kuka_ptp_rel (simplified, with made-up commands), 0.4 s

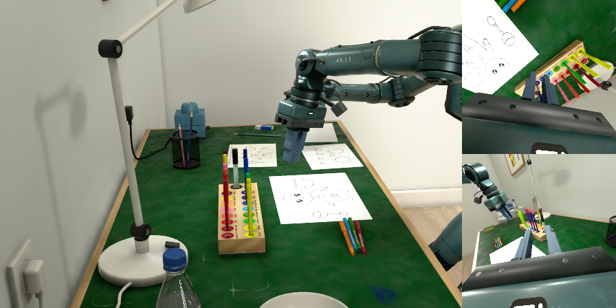R joints 31 54 -32 104 -48 29 -68, 539 -164 178, 54 84 0, 84 -54 -1, 26. L joints 116 31 -115 89 98 -75 6, 551 172 155, 24 8 -97, 72 66 23, 14. Torso joints 265. Base. Camera 624 1404 594, 5 -94 -33, -100 -3 -4

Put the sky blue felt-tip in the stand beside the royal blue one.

R: PTP_REL {A1 -0.14, A2 -0.07, A3 0.05, A4 -0.04, A5 0.02, A6 0.02, A7 -0.17}
L: PTP_REL {A1 -1.92, A2 -13.08, A3 -4.77, A4 0.83, A5 2.09, A6 -14.02, A7 -7.62}
SET_torso({t1 1.0})
